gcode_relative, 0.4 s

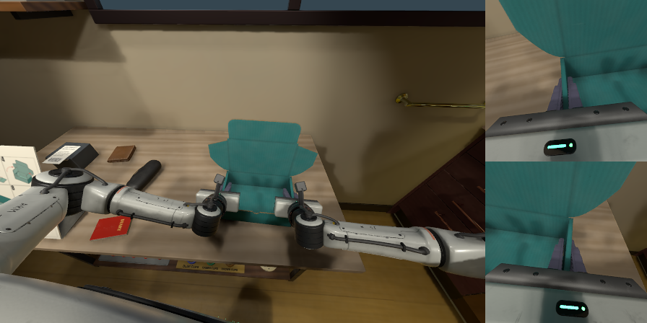R 531 -80 27, 81 8 -59, 9 -100 0, 13. L 510 157 32, 82 8 -57, 9 -100 0, 9. Base. Head 12 45. Camera 143 17 549, 70 15 -70, 21 -98 0

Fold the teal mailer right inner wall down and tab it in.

T1 G91 G1 X-2.9 Y2.4 Z25.9 A-0.3 B4.0 C0.3 S12.3
T2 G91 G1 X1.8 Y-0.5 Z7.1 A-0.2 B2.2 C0.1 S8.9
M100 (base) 0.3 0.1 0.0
